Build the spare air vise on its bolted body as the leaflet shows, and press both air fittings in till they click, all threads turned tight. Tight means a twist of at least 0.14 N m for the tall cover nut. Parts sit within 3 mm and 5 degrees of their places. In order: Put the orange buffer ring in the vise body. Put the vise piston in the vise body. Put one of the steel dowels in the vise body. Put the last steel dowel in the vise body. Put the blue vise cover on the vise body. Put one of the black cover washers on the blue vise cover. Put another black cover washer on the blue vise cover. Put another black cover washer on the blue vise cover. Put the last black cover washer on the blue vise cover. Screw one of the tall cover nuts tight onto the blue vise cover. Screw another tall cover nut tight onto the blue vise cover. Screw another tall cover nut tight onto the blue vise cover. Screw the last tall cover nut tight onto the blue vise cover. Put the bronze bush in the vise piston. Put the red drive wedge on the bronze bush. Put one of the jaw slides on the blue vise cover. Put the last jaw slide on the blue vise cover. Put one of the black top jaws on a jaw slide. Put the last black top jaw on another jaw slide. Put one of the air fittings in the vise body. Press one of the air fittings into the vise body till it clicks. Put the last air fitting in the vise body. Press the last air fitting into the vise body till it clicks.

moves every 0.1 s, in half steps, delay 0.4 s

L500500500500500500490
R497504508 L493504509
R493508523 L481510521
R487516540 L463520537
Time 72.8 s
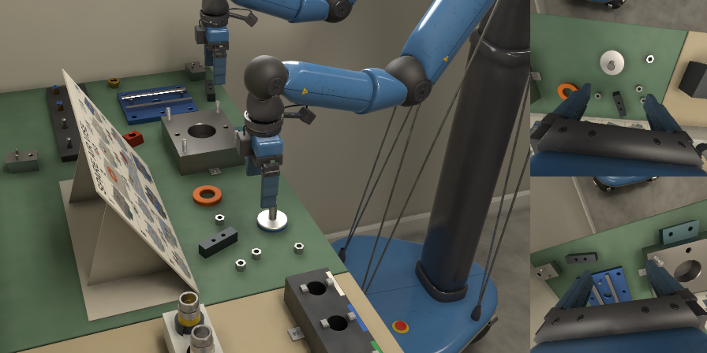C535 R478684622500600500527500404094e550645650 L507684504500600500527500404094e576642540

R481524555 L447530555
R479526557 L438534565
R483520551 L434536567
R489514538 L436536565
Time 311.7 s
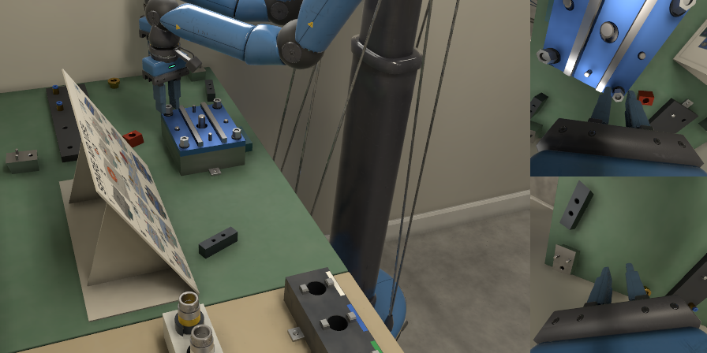C535 R441691650500600500447500415027e518641632 L452691591500600500433500426027e525632556

L500500500500386500500
L502500500500386500500
L502500500500386500500
L500500500500388500500
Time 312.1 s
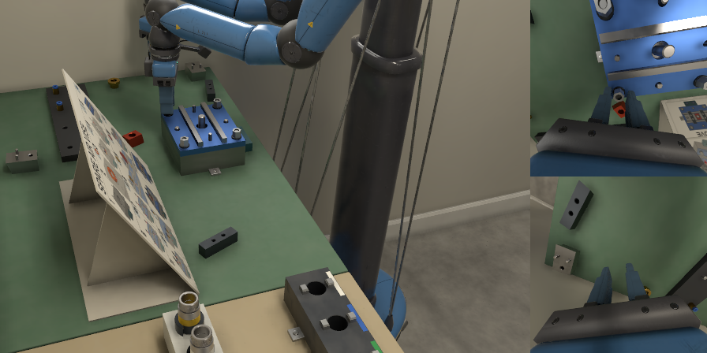C535 R440691650500600500447500415027e518641632 L452691590500600500514500401027e525632556

L500500500500388500500
L500498500500386502500
L500498500500386502500
L500500500500412500480
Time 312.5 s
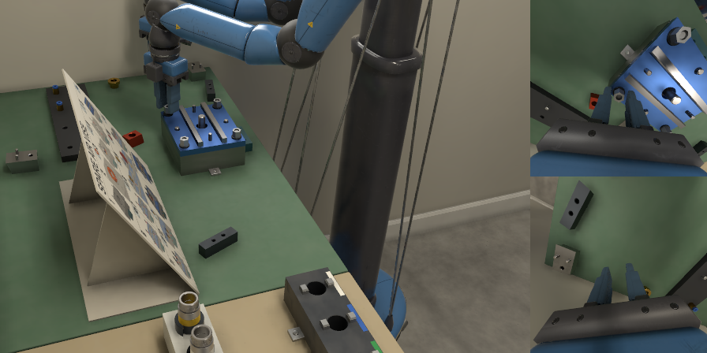C535 R440691650500600500447500415027e518641632 L452691590500600500585500447027e525632556

L500500500500458500500
hold
hold
hold
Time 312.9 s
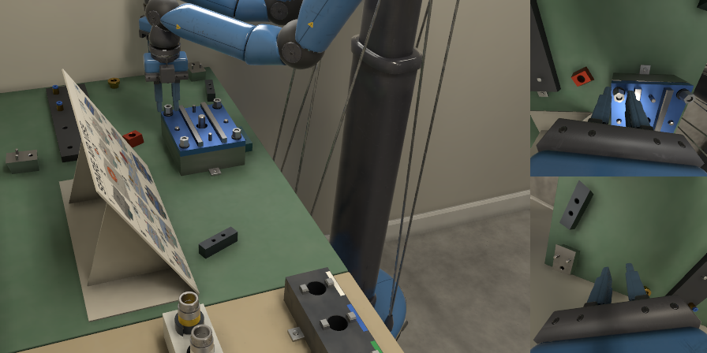C535 R440691650500600500447500415027e518641632 L452691591500600500595500531027e525632556

hold
L500500500500526500500
L500500500500572500500
L500500500500604500500
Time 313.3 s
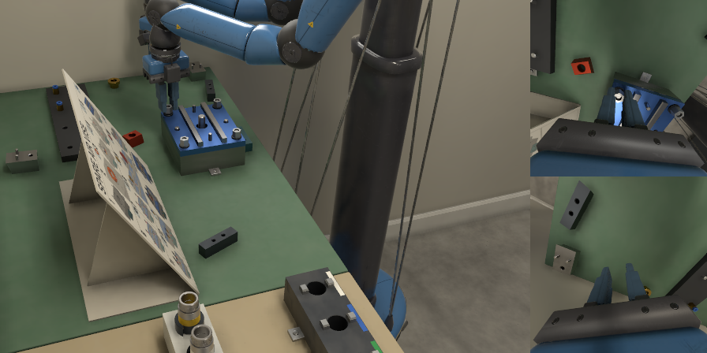C535 R441691650500600500447500415027e518641632 L453691591500600500588500548016e525632556

L500500500500614500500
L498500498500614500500
L498500498500612500500
L498500498500612500500
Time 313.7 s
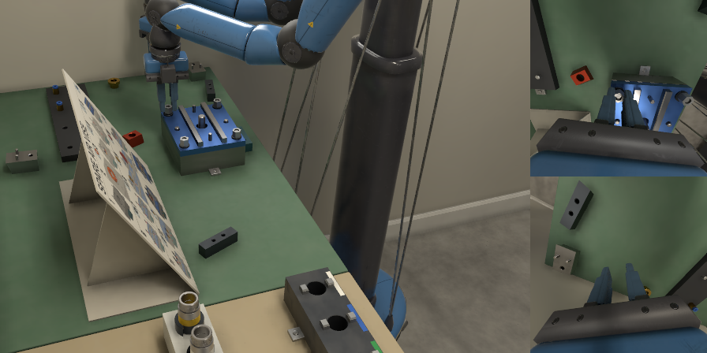C535 R441691650500600500447500415027e518641632 L453691591500600500599500513016e525632556

L498500500500614500500
L498500500500614500500
L498500500500614500500
L498500500500614500500
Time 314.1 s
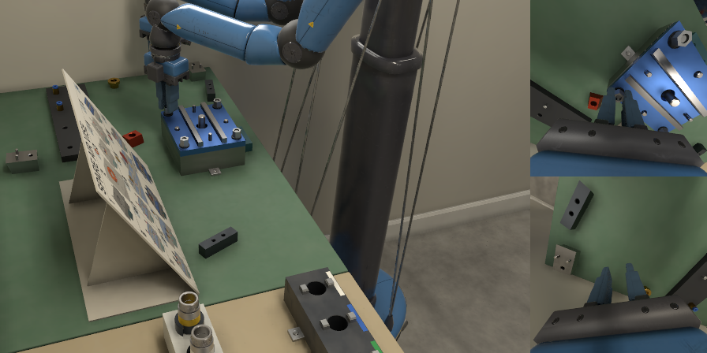C535 R441691650500600500447500415027e518641632 L453691591500600500574500433016e525632556

L498500500500614500500
L498500500500612500500
L498500500500612500500
L498500500500614500500
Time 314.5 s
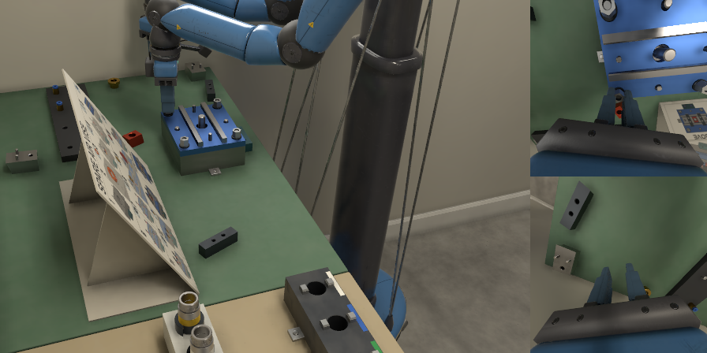C535 R441691649500600500447500415027e518641632 L453691591500600500496500400016e525632556

L498500500500614500500
L498500500500614500500
L498500500500614500500
L498500500500614500500
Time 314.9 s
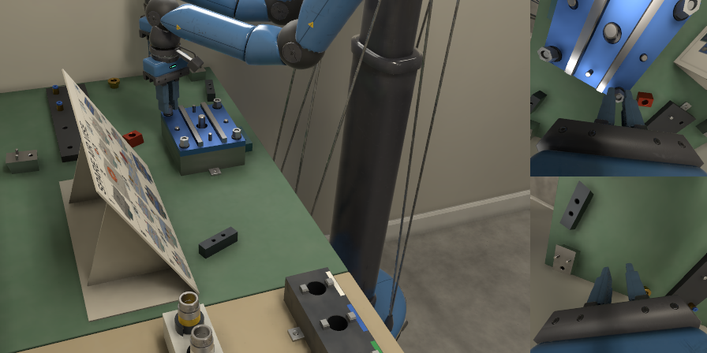C535 R441691650500600500447500415027e518641632 L453691590500600500421500439016e525632556

L498500502500614500500
L498500502500612500500
L498500500500614500500
L500500500500614500500
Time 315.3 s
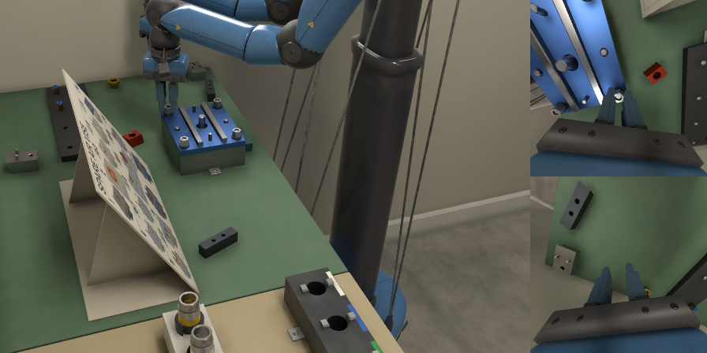C535 R441691650500600500447500415027e518641632 L453691590500600500402500521016e525632556

L500500500500612500500
L500500500500588500500
L500500500500542500500
hold
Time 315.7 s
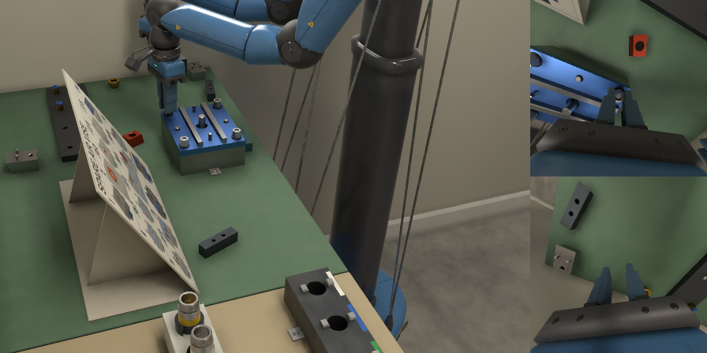C535 R441691650500600500447500415027e518641632 L452691590500600500454500589016e525632556

hold
L500500500500500500511
hold
hold
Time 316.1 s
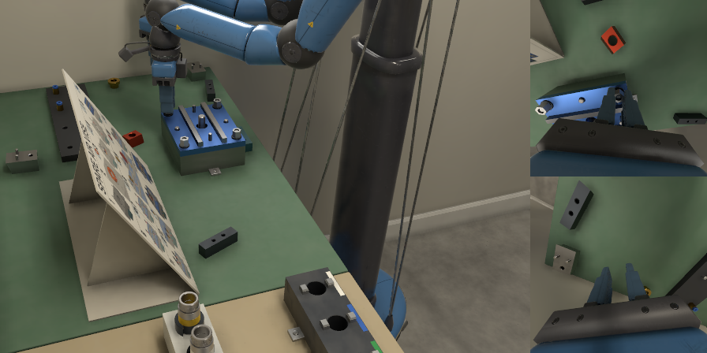C535 R441691650500600500447500415027e518641632 L452691591500600500503500600016e525632556

hold
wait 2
L500500500500492500500
L500500500500452500500
L500498500500408500500
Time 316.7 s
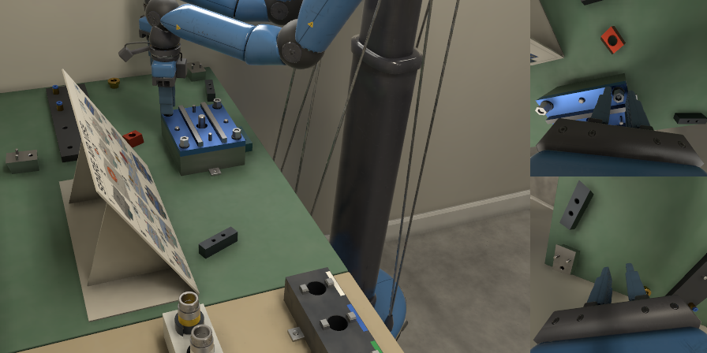C535 R441691650500600500447500415027e518641632 L452691591500600500503500600027e525632556

L500498500500390500500
L500500500500386500500
L500500500500386500500
L500500500500386500500
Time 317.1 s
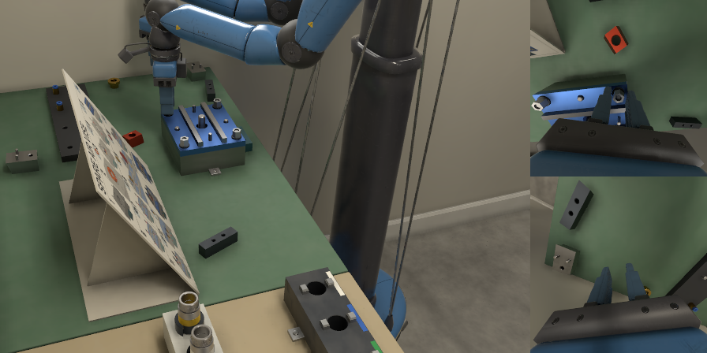C535 R440691650500600500447500415027e518641632 L452692591500600500487500599027e525632556

L500500500500388500500
L502500500500388500500
L502498500500386500500
L500498500500386500500
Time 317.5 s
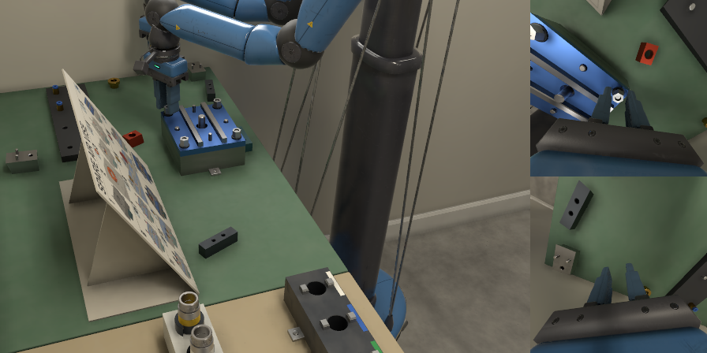C535 R440691650500600500447500415027e518641632 L452691591500600500416500555027e524632556

L500500500500386500500
L500500500500386500500
L500500500500386500500
L500500500500388500500
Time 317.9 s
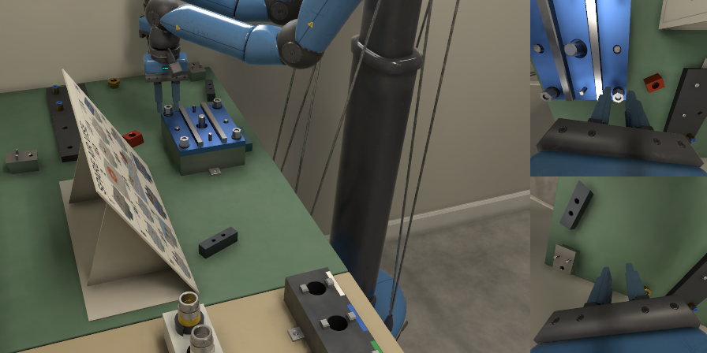C535 R440691650500600500447500415027e518641632 L452691590500600500404500471027e525632556

L500500500500388500500
L500500500500386500500
L500498500500386500500
L502498500500386500500
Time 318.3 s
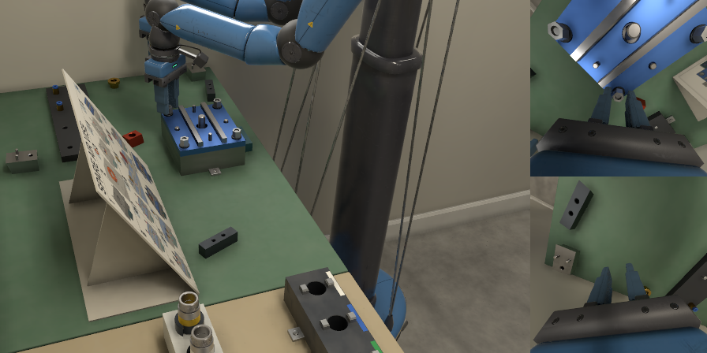C535 R440691650500600500447500415027e518641632 L452691590500600500461500408027e525632556

L502500500500388500500
L500500500500386500500
L500500500500386502500
L500500500500386502500
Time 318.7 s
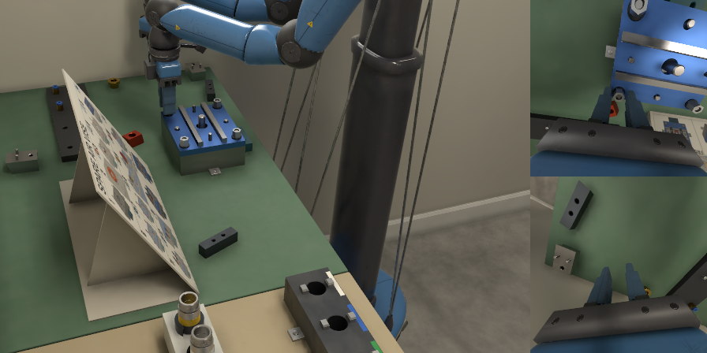C535 R441691650500600500447500415027e518641632 L452691590500600500545500411027e524632556

L500500500500388500500
L500498500500396500480
L500498500500434500500
hold
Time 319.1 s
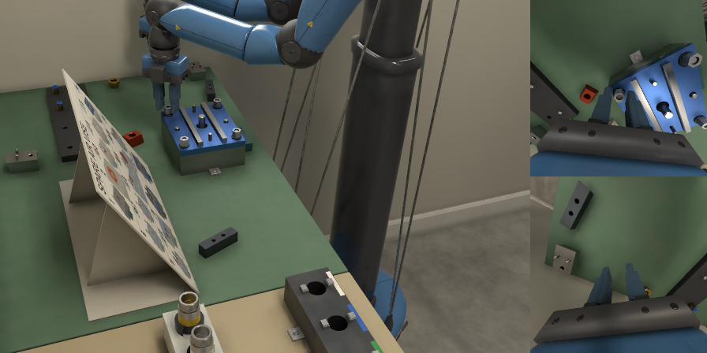C535 R440691650500600500447500415027e518641632 L452691590500600500597500477027e525632556

hold
L502500500500500500500
hold
L500500500500508500500
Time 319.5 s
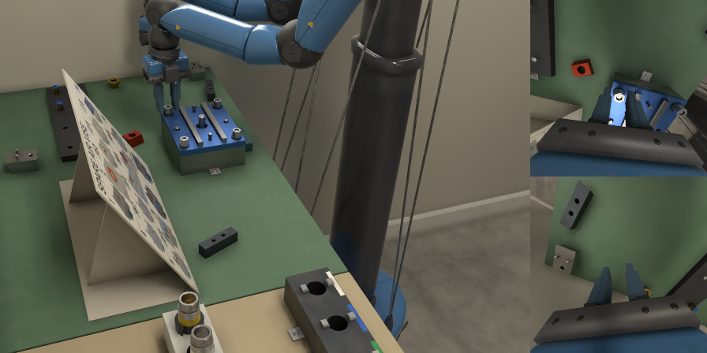C535 R440691650500600500447500415027e518641632 L452691590500600500588500547027e525632556

L500500500500546500500
L500500500500588500500
L500500500500606500500
L498500498500608500500
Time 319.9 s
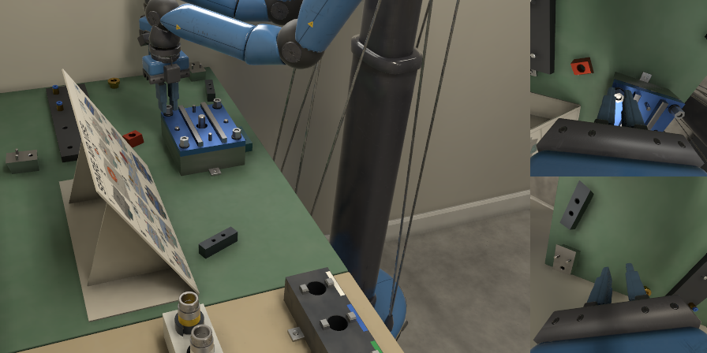C535 R441691650500600500447500415027e518641632 L453691591500600500588500548016e525632556

L498500498500608500500
L498500498500608500500
L498500498500608500500
L498500500500608500500
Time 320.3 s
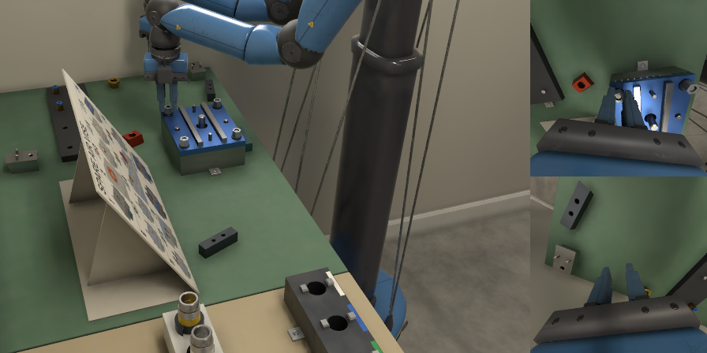C535 R441691650500600500447500415027e518641632 L453691591500600500600500494016e525632556

L498500500500608500500
L498500500500608500500
L498500500500608500500
L498500500500610500500
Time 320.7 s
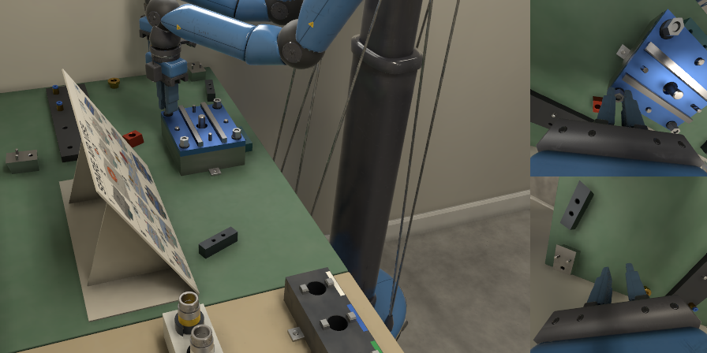C535 R441691650500600500447500415027e518641632 L453691591500600500563500422016e525632556

L498500500500610500500
L498500500500608500500
L498500500500608500500
L498500500500608500500
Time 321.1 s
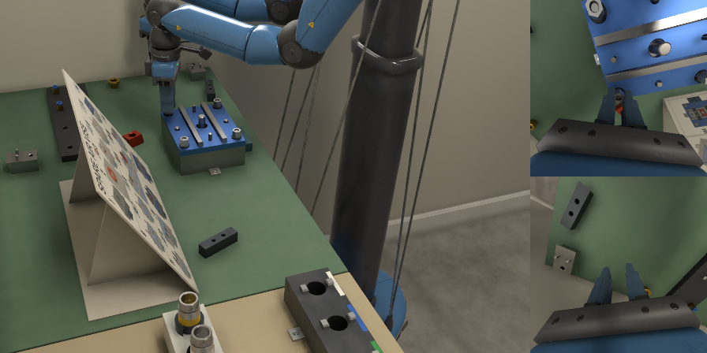C535 R441691650500600500447500415027e518641632 L453691591500600500485500401016e525632556

L498500500500608500500
L498500500500608500500
L498500500500608500500
L498500502500610500500
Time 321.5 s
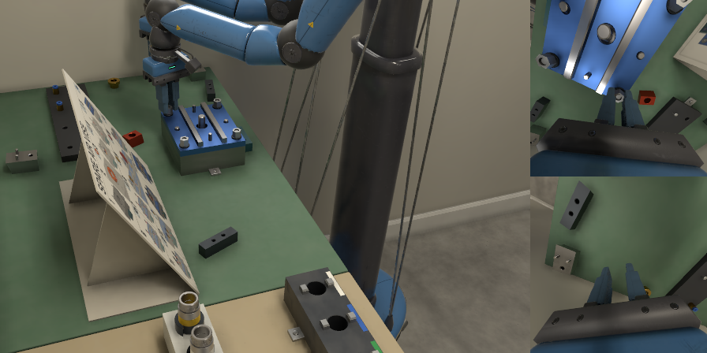C535 R441691650500600500447500415027e518641632 L453692590500600500416500445016e525632556

L498500502500610500500
L498500500500604500500
L500500500500588500500
L500500500500568500500
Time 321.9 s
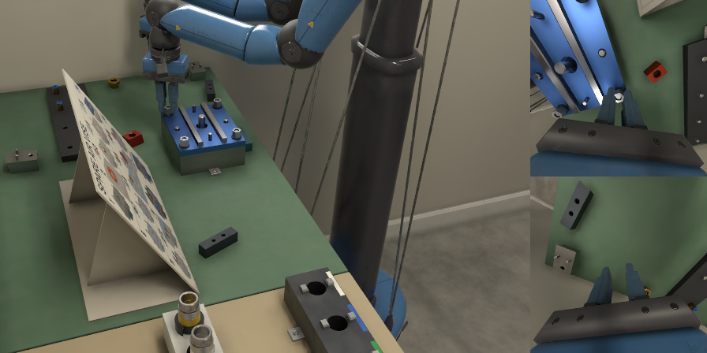C535 R441691650500600500447500415027e518641632 L453692590500600500403500525016e524632556

L500500500500550500500
L500500500500540500500
L500500500500532500500
L500500500502526500500
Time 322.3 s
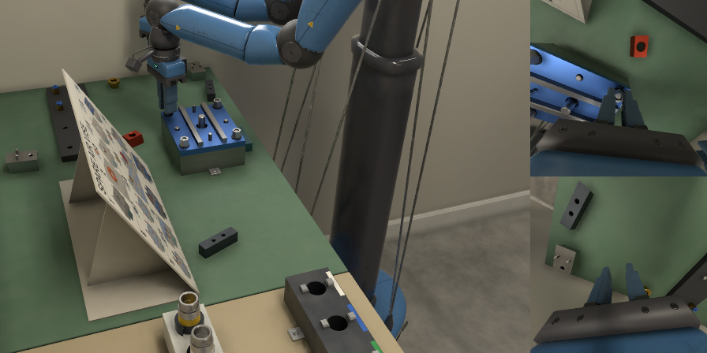C535 R441691650500600500447500415027e518641632 L452692590500600500448500585016e524632556

L500500500502516500500
hold
hold
L500500500500502500510
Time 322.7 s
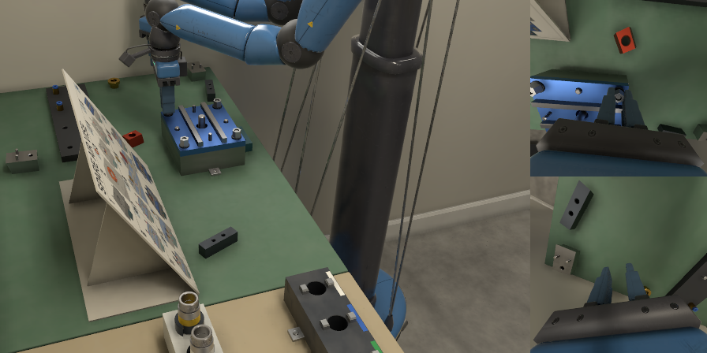C535 R441691650500600500447500415027e518641632 L452692590500600499477500597016e524632556

hold
hold
hold
hold
hold
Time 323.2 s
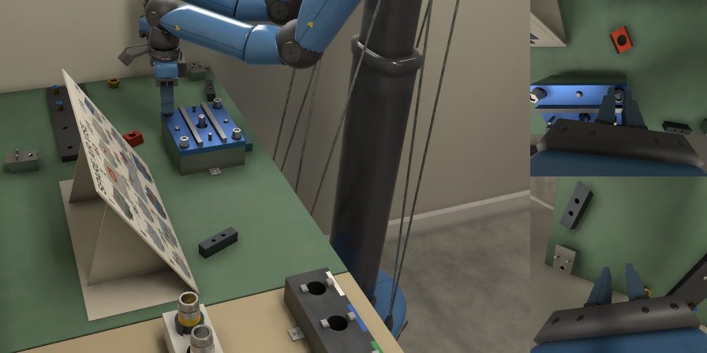C535 R441691650500600500447500415027e518641632 L452692590500600500483500598017e524632556

R482502500500488500539 L502478498
R458508500500474500500 L507460491500494500500
R431514499500458500500 L519464463500476500500
R411518498500444500500 L535476433500456500500
R405516498500440500500 L545490415500446500500
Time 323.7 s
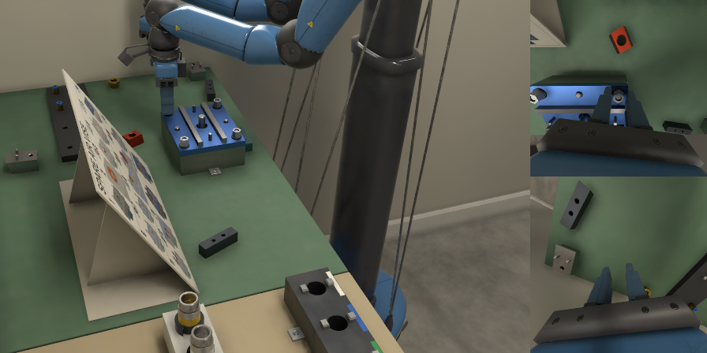C535 R440691650500600500447500415027e518641632 L452692590500600500483500599027e524632556

R409516498500442502500 L548498409500442500500
R427520498500452502500 L550500407500440498500
R447522499500466502500 L552500408500440498500
R472524502500482500500 L552502408498440500500
